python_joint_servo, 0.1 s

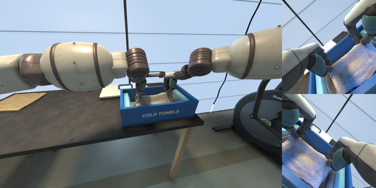R joints -1 120 40 120 69 -46 58, 754 -287 136, 17 -1 -99, 98 15 16, 0, tips 21 51 152, 28 71 155, 5 69 154. L joints 139 23 -90 110 56 -82 80, 759 -111 136, 16 0 -99, -97 17 -16, 0, tips 21 -51 152, 27 -70 154, 5 -67 153. Torso joints 251. Base. Head -11 29. Camera 276 -18 405, 86 -17 -48, -20 -98 0
right.servo_j([-0.012, 2.086, 0.704, 2.093, 1.203, -0.806, 1.014])
right.gripper.move(0.000)
right.move_thumb(0.021, 0.051, 0.152)
right.move_index(0.028, 0.071, 0.155)
right.move_middle(0.005, 0.069, 0.154)
left.servo_j([2.427, 0.406, -1.579, 1.912, 0.971, -1.427, 1.388])
left.gripper.move(0.000)
left.move_thumb(0.021, -0.051, 0.152)
left.move_index(0.027, -0.070, 0.154)
left.move_middle(0.005, -0.067, 0.153)
torso.move(0.251)
base.move(0.000, 0.000, 0.000)
head.move(-0.200, 0.499)

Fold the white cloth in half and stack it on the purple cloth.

right.servo_j([-0.048, 2.081, 0.706, 2.097, 1.093, -0.774, 1.076])
right.move_thumb(0.025, 0.079, 0.139)
right.move_index(0.029, 0.049, 0.145)
right.move_middle(0.006, 0.060, 0.149)
left.servo_j([2.409, 0.407, -1.601, 1.919, 0.890, -1.410, 1.410])
left.move_thumb(0.025, -0.079, 0.139)
left.move_index(0.029, -0.048, 0.145)
left.move_middle(0.006, -0.058, 0.149)
head.move(-0.201, 0.499)
